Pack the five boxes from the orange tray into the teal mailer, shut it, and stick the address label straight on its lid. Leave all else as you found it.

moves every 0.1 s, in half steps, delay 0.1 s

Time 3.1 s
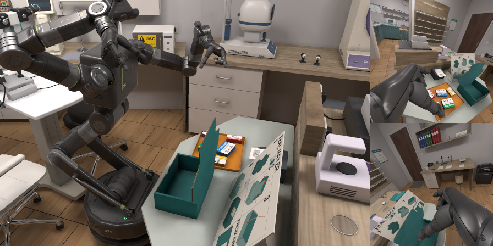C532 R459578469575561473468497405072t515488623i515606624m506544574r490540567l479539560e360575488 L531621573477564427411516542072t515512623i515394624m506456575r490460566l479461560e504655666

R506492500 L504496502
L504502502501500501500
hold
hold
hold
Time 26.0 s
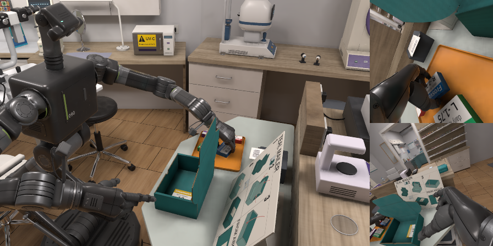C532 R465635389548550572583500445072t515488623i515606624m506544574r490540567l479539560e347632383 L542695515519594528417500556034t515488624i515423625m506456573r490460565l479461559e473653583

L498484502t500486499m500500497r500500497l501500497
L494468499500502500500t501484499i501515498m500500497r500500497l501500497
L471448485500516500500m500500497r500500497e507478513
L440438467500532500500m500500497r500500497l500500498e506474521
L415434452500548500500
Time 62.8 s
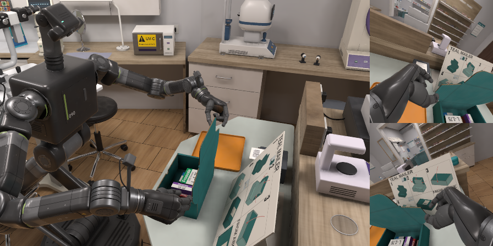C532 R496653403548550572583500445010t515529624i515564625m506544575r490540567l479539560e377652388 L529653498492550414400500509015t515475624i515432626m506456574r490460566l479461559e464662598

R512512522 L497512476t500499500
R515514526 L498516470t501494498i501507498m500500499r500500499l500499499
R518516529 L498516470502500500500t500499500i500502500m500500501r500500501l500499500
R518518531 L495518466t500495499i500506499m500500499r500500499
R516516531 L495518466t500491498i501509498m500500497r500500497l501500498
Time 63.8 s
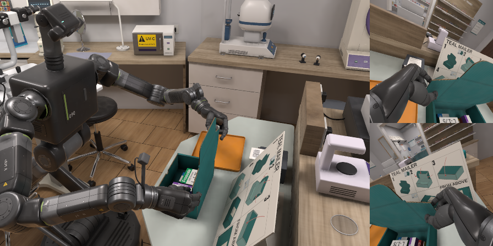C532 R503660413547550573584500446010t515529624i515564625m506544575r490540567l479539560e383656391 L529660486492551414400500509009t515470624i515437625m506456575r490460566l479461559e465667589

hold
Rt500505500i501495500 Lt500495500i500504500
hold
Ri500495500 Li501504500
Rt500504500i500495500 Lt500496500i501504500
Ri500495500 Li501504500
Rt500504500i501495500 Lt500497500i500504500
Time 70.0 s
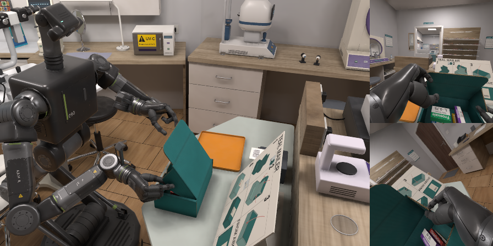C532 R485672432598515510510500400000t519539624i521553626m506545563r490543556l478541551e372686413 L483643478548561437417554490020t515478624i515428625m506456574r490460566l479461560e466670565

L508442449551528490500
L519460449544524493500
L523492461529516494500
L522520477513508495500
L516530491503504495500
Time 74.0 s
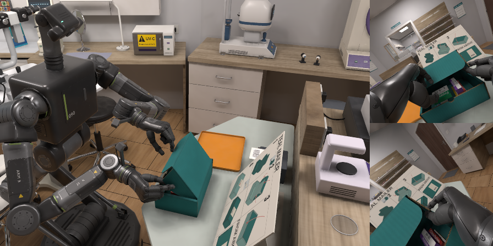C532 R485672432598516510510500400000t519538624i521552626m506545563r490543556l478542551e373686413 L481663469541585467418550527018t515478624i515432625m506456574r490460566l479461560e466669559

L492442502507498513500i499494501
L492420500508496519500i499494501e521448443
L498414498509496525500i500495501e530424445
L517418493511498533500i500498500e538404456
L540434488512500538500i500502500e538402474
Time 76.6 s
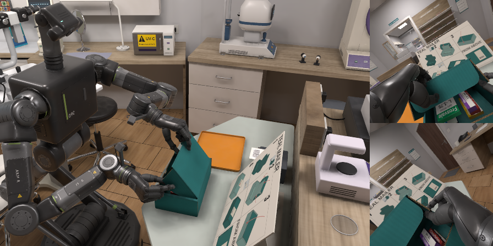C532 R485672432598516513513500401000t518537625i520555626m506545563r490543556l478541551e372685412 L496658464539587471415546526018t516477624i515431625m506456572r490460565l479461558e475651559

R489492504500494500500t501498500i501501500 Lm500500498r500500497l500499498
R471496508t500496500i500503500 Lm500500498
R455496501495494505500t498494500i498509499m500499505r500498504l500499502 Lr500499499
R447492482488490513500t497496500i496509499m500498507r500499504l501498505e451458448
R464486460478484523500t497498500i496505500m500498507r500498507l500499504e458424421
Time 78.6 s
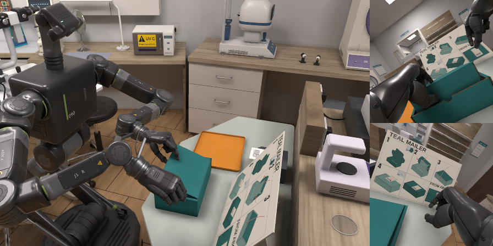C532 R492664412533593512584477450008t515530625i516564626m506543574r490540566l478539560e384642386 L486672467554577467425562522018t515476624i515431625m506456567r490458560l479460555e471662562

hold
Li501507499m500500501r500500501l500500501
hold
R501498504
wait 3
L499502504503500514500t500497499i500505499
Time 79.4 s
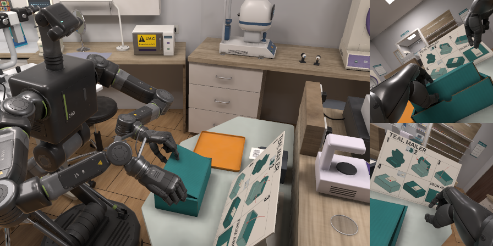C532 R492664412534593512583476450008t515530625i516564626m506543574r490540566l478539560e384642386 L486672467554577467425562522018t516476624i515431625m506456568r490458561l478460556e471662562

L495506505507500527500t500499500i500501500
L491510506509500535500t500501500i500499500e502496491
L489516504509500533500t500501500i500499500e502496491
L489518504508500531500t500503500i500499500
L489520504507500527500t500503500i500499500
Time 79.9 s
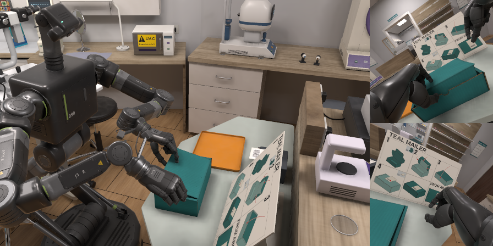C532 R492664412534593512583476450008t515530625i516564626m506543574r490540566l478539560e384642386 L483676468533590473412540526021t515478624i515426626m506456568r490458561l478460556e471662561

L491522506506500521500t500505500i500498499m500500501r500500501l500500501
L493522505505500517500i500499499m500500504r500500502l500500502
L496518503504500511500m500500504
L498512502502500508500m500500504r500500502l500500502
Lr500500502
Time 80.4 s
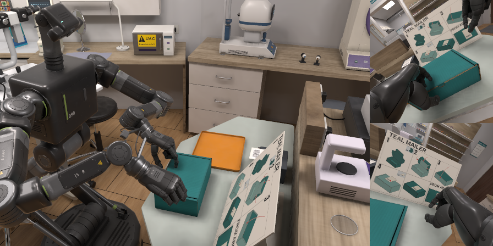C532 R492664412534593512583476450008t515530625i516564626m506543574r490540566l478539560e384642386 L482681469520595477408527527029t515483624i515421625m506457573r490459563l478460558e470663560

Li500503500
Li500504500r500501501
Lr500501501l501501501
Li501505500
L498490502t499495500i500506500
L498476502t500489500i500511500
L511448506t500489500i500512500
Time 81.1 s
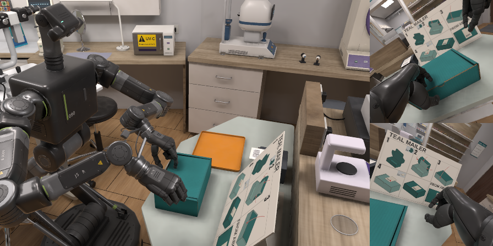C532 R492664412534593512583476450008t515530625i516564626m506543574r490540566l478539560e384642386 L482679469520595477407526527021t515478624i515427625m506457574r490460566l479461559e470663560

L533420514500500498500t500498500i500503500e523456502
L566420526500498492500t500493498i501508498m500500498r500500498l500500498e527450523
L599448538499498486500t500498500i500503500m500500501r500500501l500500501e520460549
L619480546499498484500t500498500i500504500m500500501r500500501l500500501e511478565
L630494550498498480500t501494499i501508498m500500498r500500498l500499499e506486570
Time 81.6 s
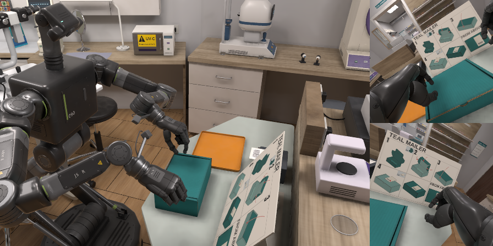C532 R492664412534593512583476450008t515530625i516564626m506543574r490540566l478539560e384642386 L500666475527594477409533526009t515470624i515436625m506457574r490460566l479461560e475654568

L628502550497498476500t500501500i499500500m500500501r500500501l501500500
L626512549496498470500t500496499i500504499m500500499r500500499l501500499
L623526547497498464500t499503501i499495501m500500502r500500501l500500501
L621538547497498456500t500498500i500502500m500499500
L617548544496498450500t500503501i500496501m500500501r500500501l500500501e479532529
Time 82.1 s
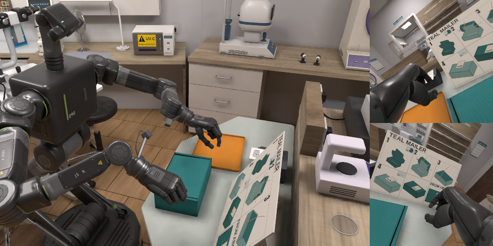C532 R492664412534593512583476450008t515530625i516564626m506543574r490540566l478539560e384642386 L533670486551583476420556524006t515468624i515438625m506457574r490460565l479461559e473655581

L616556542496496448500i500497501e478540511
L600554529498498458500e482538489
L573544510499500474500e491528473
L542524498e497514472
L517510495
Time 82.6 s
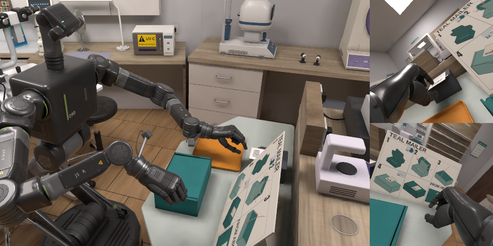C532 R492664412534593512583476450008t515530625i516564626m506543574r490540566l478539560e384642386 L556680491572565475439576522009t515470624i516436626m506457574r490460566l479461560e470662579

hold
hold
hold
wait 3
L500498500
hold
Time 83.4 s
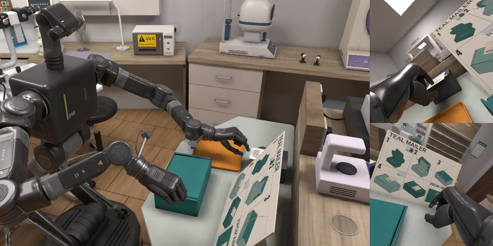C532 R492664412534593512583476450008t515530625i516564626m506543574r490540566l478539560e384642386 L557680491572565475439576521009t515470624i516436626m506457574r490460566l479461560e470662578

hold
hold
L506496499
L516496497
L527496493
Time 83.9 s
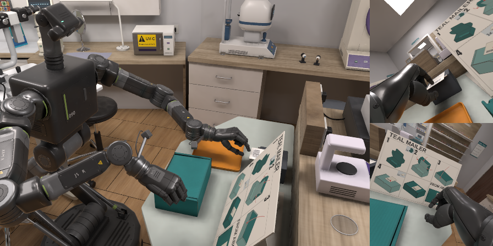C532 R492664412534593512583476450008t515530625i516564626m506543574r490540566l478539560e384642386 L558680490572565475439576521009t515470624i516436626m506457574r490460566l479461560e470662577

L533498491
L529498490498500498500
L521496494
hold
L502496502
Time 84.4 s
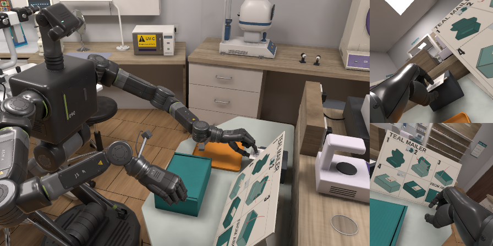C532 R492664412534593512583476450008t515530625i516564626m506543574r490540566l478539560e384642386 L564680488573564475439577521009t515470624i516436626m506457574r490460566l479461560e471661571

hold
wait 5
Lt500495500i500505500
L498498502
Li500506500
Lt500496500i501506500
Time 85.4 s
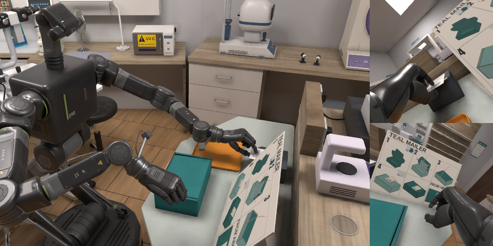C532 R492664412534593512583476450008t515530625i516564626m506543574r490540566l478539560e384642386 L565680488573564475440577521002t515466624i516441626m506457574r490460566l479461560e471661571

Li501506500
Lt500497500i501506499
Lt500496500i500501499
Lt500497500
Lt500494498i501507498r500500499l500500499
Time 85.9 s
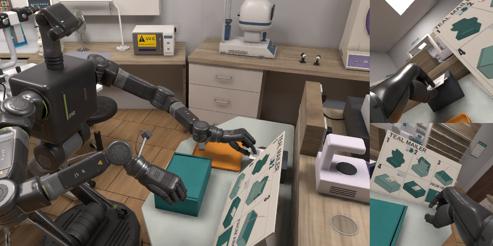C532 R492664412534593512583476450008t515530625i516564626m506543574r490540566l478539560e384642386 L564680488573564475440577521000t515464625i516444626m506457574r490460566l479461560e471661571

Lt501490496i502513496m500500497r500500497l500500497
Lt501487495i503517494l501500497
L498500502m500500497r500500497
L496500503m500500497r500500497l501499498
L493496504m500500497l501500498
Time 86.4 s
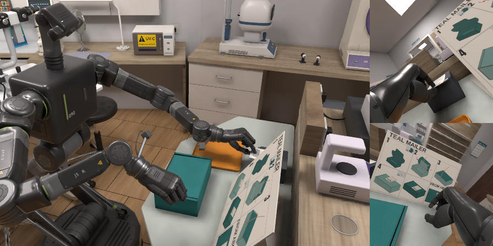C532 R492664412534593512583476450008t515530625i516564626m506543574r490540566l478539560e384642386 L565680488573563475440577520000t516461623i517446626m506457571r490460562l479461557e471661571

L487488507m500500497r500500497l500500498
L475478509t500491497m500500497l500500498
R497494507 L463468511i502516493m500500497r500499497l500500498e504488532
R500494510 L456462515i502514495m500500497l500499498
R507496517 L460458516t501490496m500500497r500499498l500499498
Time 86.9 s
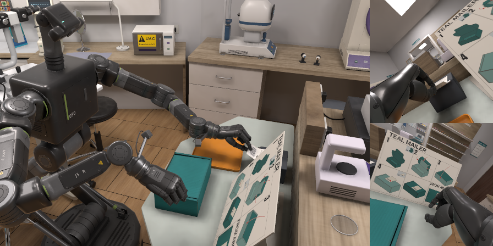C532 R492664412534593512583476450008t515530625i516564626m506543574r490540566l478539560e384642386 L559674490573564475440577521000t515460623i517449625m506457565r490459558l479460553e472660577

R514500522 L460458514
R516500529e526500509 L456450517m500499499r499499499l500499499
R516498529 L451442518
R514496532 L440440508500498498500
R514498530 L426448488497496496500i500511495m500499499r500499499e501494504
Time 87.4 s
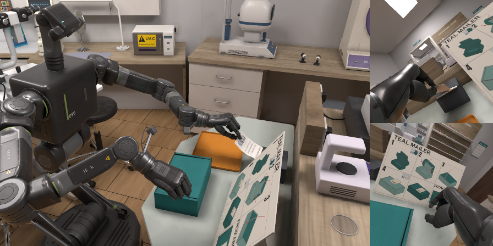C532 R496664418534593512583476450008t515530625i516564626m506543574r490540566l478539560e390643389 L547662493573563475440577520000t516460623i519450625m506456563r490458557l478459551e471657586

R516498529 L413466464493496493500e500512478
R516498527 L407484441490494492500e496530450
R516498529 L404500425490492490500t503489496e492544426
R516496529 L403504421489490488500e485546411
R516498529 L401504422487490488500e480544408
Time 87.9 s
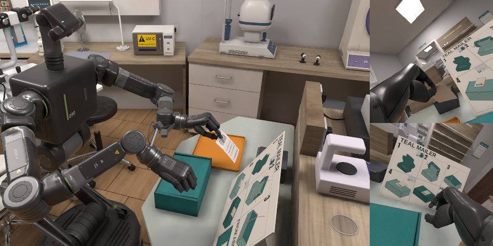C532 R501664425534593512583476450008t515530625i516564626m506543574r490540566l478539560e397644392 L525658480579556475445583511000t515460623i517450625m506455562r490457556l478459551e470664573

R514498532 L401504424487492488500e475540405
R514498532 L401504424487492488500e470536402
R516496531 L403504423489492488500e464530401
R513498526498498500500 L415502433490492490500e464522409
R510498520 L435502452493494493500e470514432
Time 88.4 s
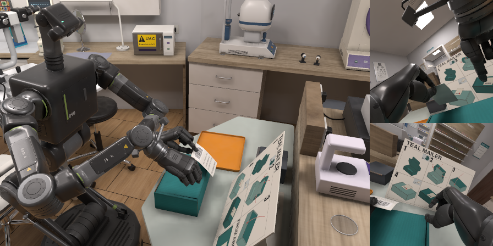C532 R505664432534593512584476451008t515530625i516564626m506543574r490540566l478539560e403644396 L502659461586546476453588499000t515460623i517450625m506455562r490457556l478459551e462672550

R505498513 L462500473495496495500
L482500489
L496498499
hold
hold
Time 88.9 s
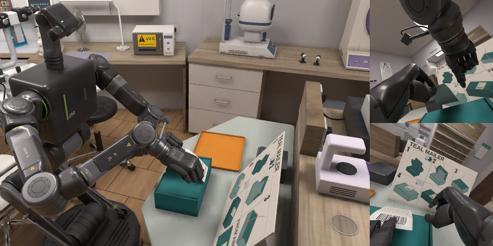C532 R505664434533594512584476451008t515530625i516564626m506543574r490540566l478539560e405645397 L497659457587543476455589496000t515460623i517450625m506455562r490457556l478459551e459673545

L496508503
L493520504
L485536507500500498500
L480544510
L474546511497500496500
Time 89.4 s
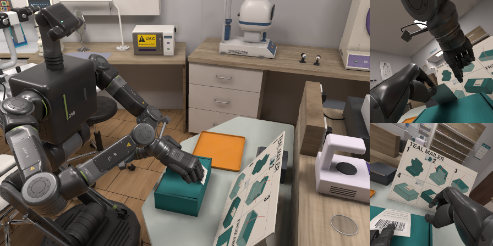C532 R505664434533594512584476451008t515530625i516564626m506543574r490540566l478539560e405645397 L495664457587543476455589496000t515460623i517450625m506455562r490457556l478459551e458675545

L469540510e485518505
L467532511499500496500e488514502
L469524510
L475516509500500498500
L483510505500500498500t504489496i502510496
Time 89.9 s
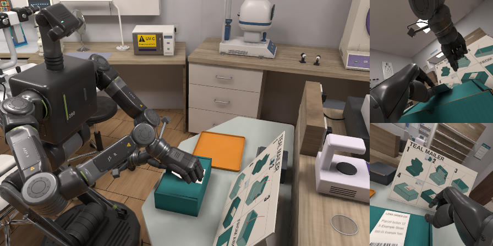C532 R505664434533594512584476451008t515530625i516564626m506543574r490540566l478539560e405645397 L488674460588540476457590495000t515460623i517450625m506455562r490457556l478459551e454680548

L491504504
hold
hold
hold
R503500514 L496496503
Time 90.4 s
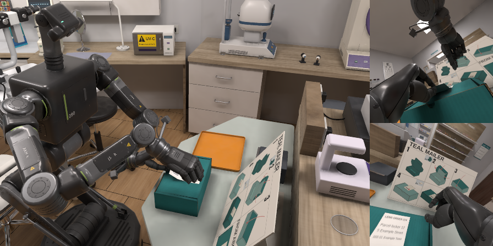C532 R505664434533594512584476451008t515530625i516564626m506543574r490540566l478539560e405645397 L487675460589540476458591495000t516460623i517450625m506455562r490457556l478459551e453681548

R505506527 L494496501500498500500
R509514545 L494498501
R513520557 L494498501500496500500
R514522562
R515524564
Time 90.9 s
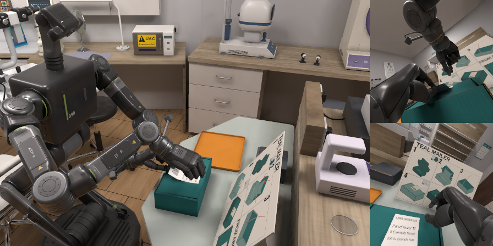C532 R508668444533594512584476451008t515530625i516564626m506543574r490540566l478539560e411648402 L486674460589540477458591495000t516460623i517450625m506455562r490457556l478459551e452681546

R510528553
R508530539e514514520
R504530522e504510509
R500526512
R499522504500498500500 L500498502
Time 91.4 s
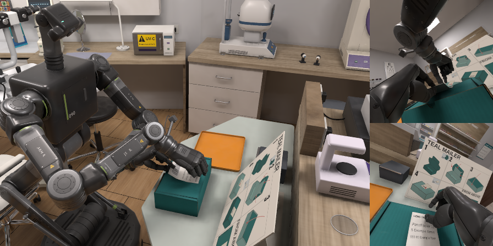C532 R510676452533594512584476451008t515530625i516564626m506543574r490540566l478539560e414651407 L486674460589540478458591494000t516460623i517450625m506455562r490457556l478459551e452681546

R498514502
hold
hold
Rt500498500
hold
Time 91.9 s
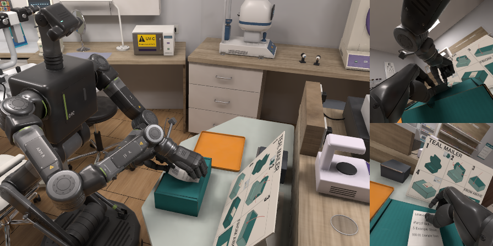C532 R510677452533593512584476452007t515532624i516564626m506543574r490540566l478539560e414652407 L486674460589540477458591494000t516460623i517450625m506455562r490457556l478459551e452681546

Rt500497501 L500498500
hold
Rt499497501
Rt499496501
hold
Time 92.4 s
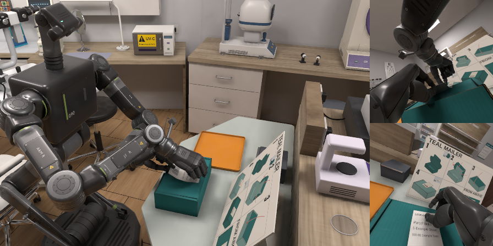C532 R510677452533593512584476452007t515532624i516564626m506543574r490540566l478539560e414652407 L486674460589540478458591494000t516460623i517450625m506455562r490457556l478459551e452681546

hold
Rt499495501 L500498500
hold
hold
Rt499495501 Lt502494498i500505498
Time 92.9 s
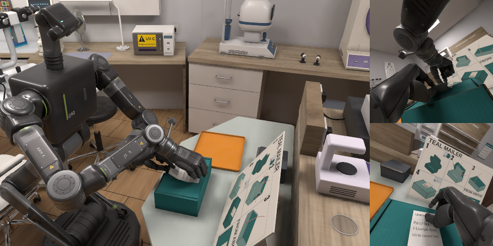C532 R510677452533593512584476452007t515532624i516564626m506543574r490540566l478539560e414652407 L486674460589540478458591494000t516460623i517450625m506455562r490457556l478459551e452681546

Rt499494501 L500496500t501500500i500501500
Lt500501500i500499500
Lt500502500i500499500
R498508500 L500498502t500502500i500498500
Rt499494501 Lt501503500i500497500
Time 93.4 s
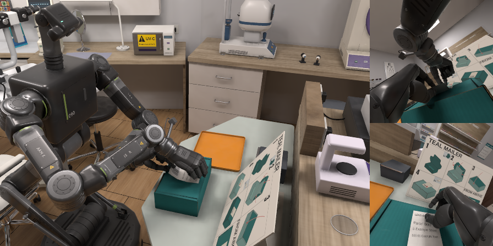C532 R510677452534593512584476452008t515531624i516564626m506543574r490540566l478539560e414652407 L486674460589540477458591495000t515462623i517448625m506455562r490457556l478459551e452681546

Lt501507501i499492500m500501504r500500503l500501501
Lt501508501i499492500r500501504l501502505
Lt501508501m500501508r500503504l500501504
Lt501506500i499497500m500500505r500502505l500501502
Rt498493502 L500498502t501504500m500499504r500500504l500500502
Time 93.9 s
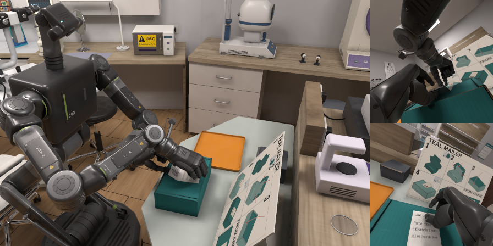C532 R510677452534593512584476452008t515531624i516564626m506543574r490540566l478539560e414652407 L486674460589540478458591494009t514472624i516439625m507456570r490460561l478460555e452681546

L502494502m500500502r500500504
Lm500500502
Lt501500501m500500502r500500502l500500502
Lt501499501
Lt501498501m500500502
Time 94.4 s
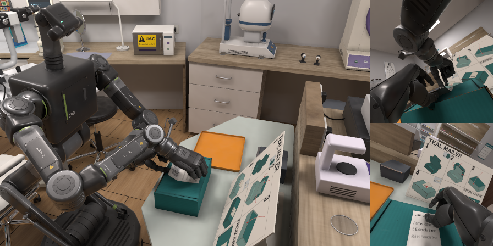C532 R510677452534593512584476452008t515531625i516564626m506543574r490540566l478539560e414652407 L486673460589540477458591495010t515473625i516439625m507456573r490460566l478460558e452680546

Ll501500501
Rt498492501 Lt501499500
L498498502
hold
L496498503
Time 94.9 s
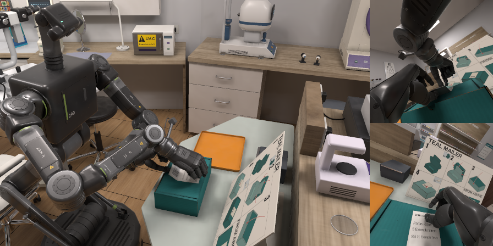C532 R510677452534593512584476452008t515531625i516564626m506543574r490540566l478539560e414652407 L486674460589540478458591495008t515471625i516439625m507456574r490460566l479460559e452681546

L495498503t501499500
hold
L494496501t500498499
L494496501
Rt497492501 L492496502
